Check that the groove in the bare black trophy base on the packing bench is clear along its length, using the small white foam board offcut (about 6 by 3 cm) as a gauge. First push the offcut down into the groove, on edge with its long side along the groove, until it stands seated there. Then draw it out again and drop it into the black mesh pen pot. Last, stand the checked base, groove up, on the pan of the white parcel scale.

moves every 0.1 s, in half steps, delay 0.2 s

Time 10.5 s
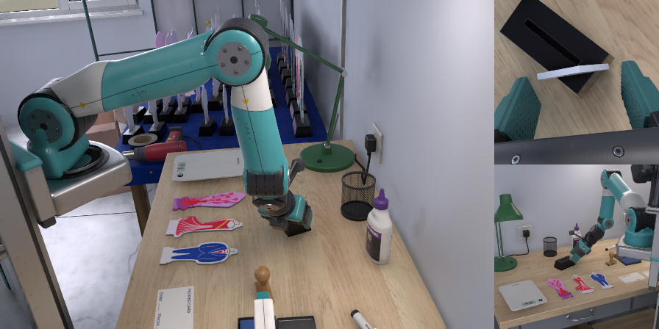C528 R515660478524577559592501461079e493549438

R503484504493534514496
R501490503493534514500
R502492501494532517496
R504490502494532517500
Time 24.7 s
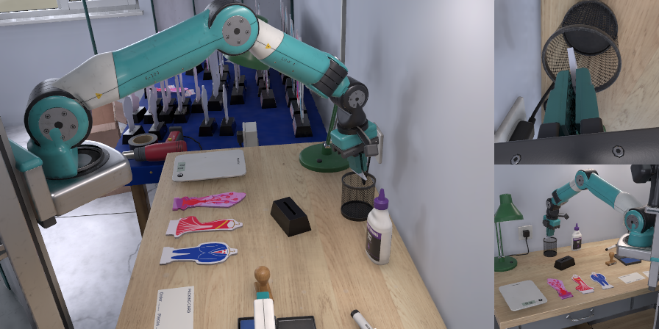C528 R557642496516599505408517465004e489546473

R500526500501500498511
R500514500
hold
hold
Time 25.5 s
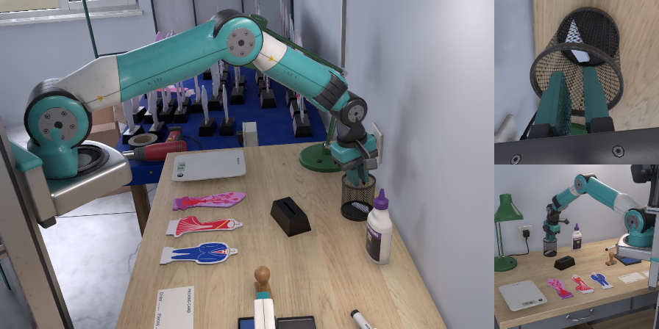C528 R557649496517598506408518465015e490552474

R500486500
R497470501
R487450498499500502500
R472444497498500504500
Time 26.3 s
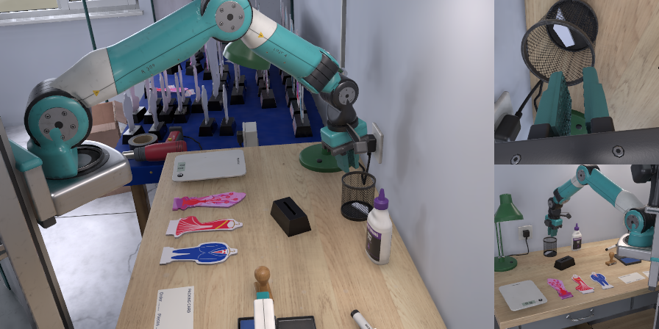C528 R548639494513599504408514465015e486540473

R409550490496500512522
R412554487497500510524
R420554489497500510500
R429550489496500507500
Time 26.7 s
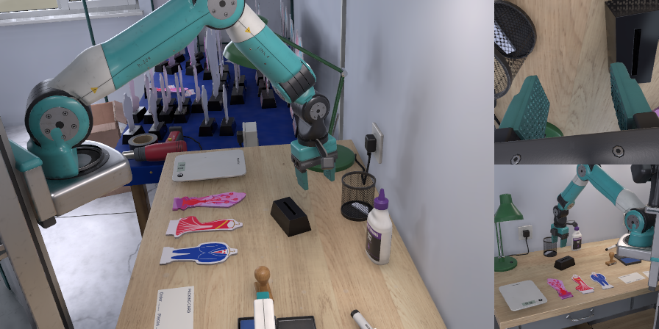C528 R529647492506600502407506464069e483534474

R447538494497500505500
R464526495498500504500
R483512498500500504500
hold
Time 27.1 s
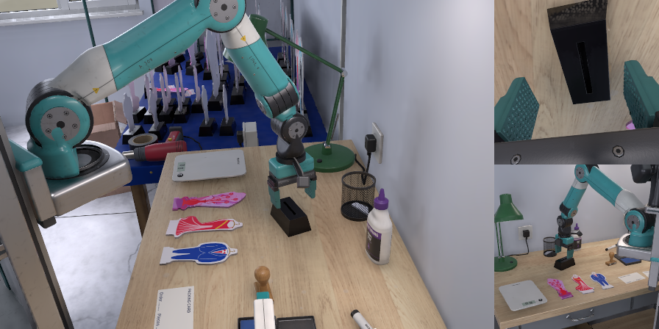C528 R516656490501600500407501464082e483536477

R501500498500500500500
R500500500
hold
hold
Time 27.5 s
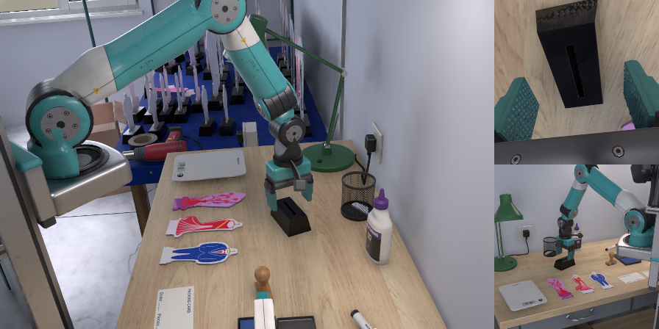C528 R515658489500600500407500464082e483537477

hold
R500508500
R500518500500500500495
R500530500
R500536500
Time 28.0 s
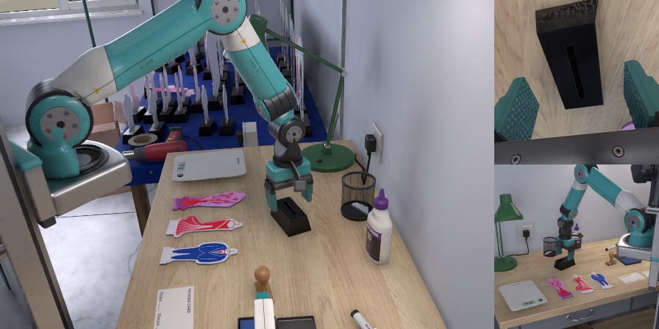C528 R515659490500600500407500464082e483537477

R500534500
R500524500
R500512500
R500506500500500500497
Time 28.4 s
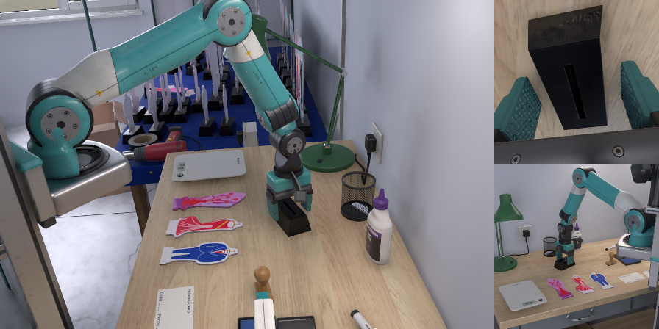C528 R515665490500600500407500464077e486543478

hold
R500500500500500500492
hold
R500498500500500500492
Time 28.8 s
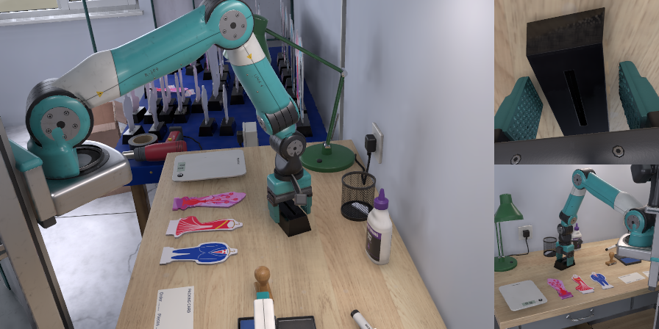C528 R515667490500600500407500464066e486545478

hold
R500500500500500500492
hold
R500500500500500500492
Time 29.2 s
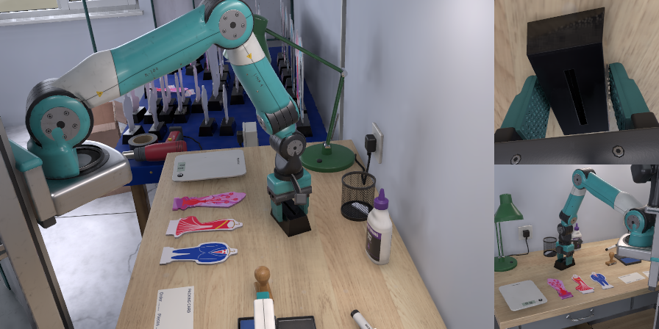C528 R515666490500600500407500464053e486545478

hold
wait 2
R500486500
R496470503
R481454515
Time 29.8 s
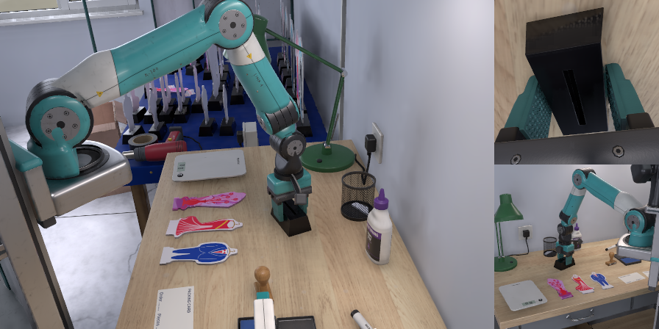C528 R515666490500600500407500464053e486545478

R461452532
R438464552
R425482563
R417492570
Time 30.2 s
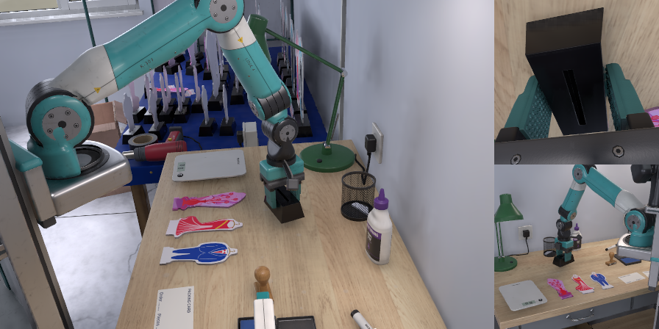C528 R510658494500600500407500464053e482537480

R416494569
R415494571
R422494570
R424494576
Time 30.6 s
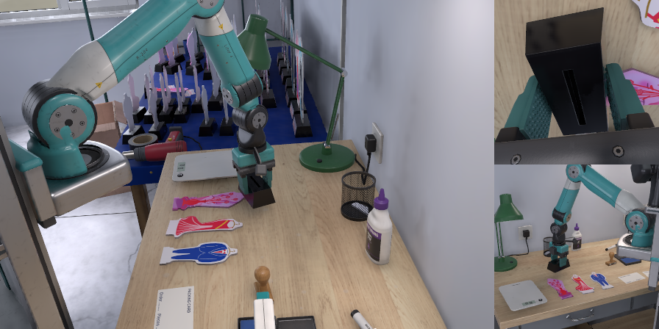C528 R492656508500600500407500464053e473532492

R429496578
R435496584
R441498587
R450498595
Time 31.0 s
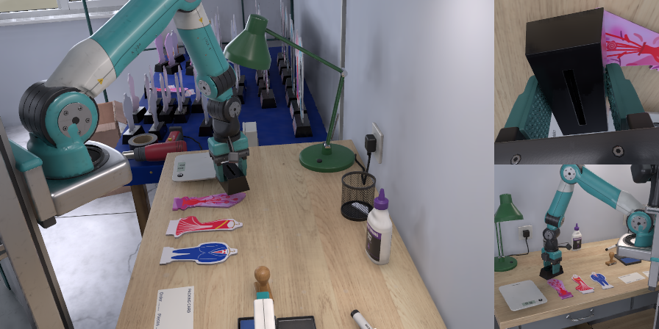C528 R477655524500600500407500464053e461531504

R459498598
R467498600
R473500603
R477502598
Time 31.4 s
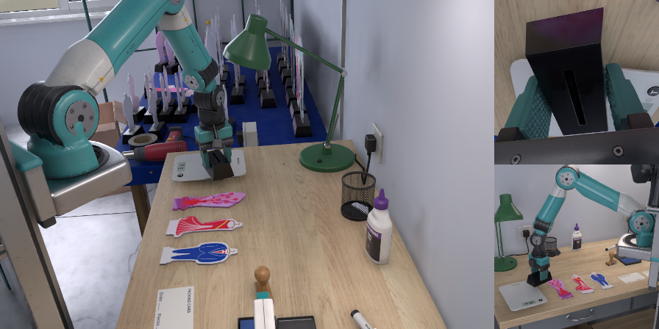C528 R467655544500600500407500464053e450534514

R480506588
R486516558
R495522527
R499516506
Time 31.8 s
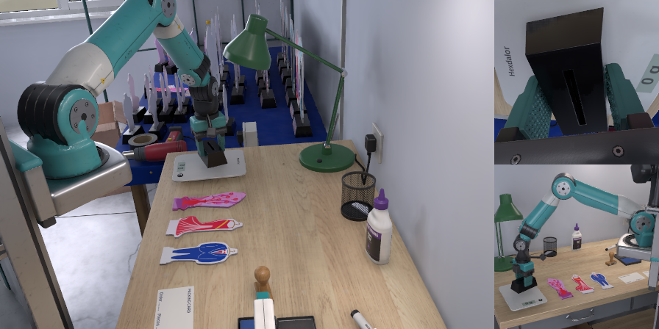C528 R462656564500600500407500464053e444541522

R500506500
hold
hold
R500508500
R500514500
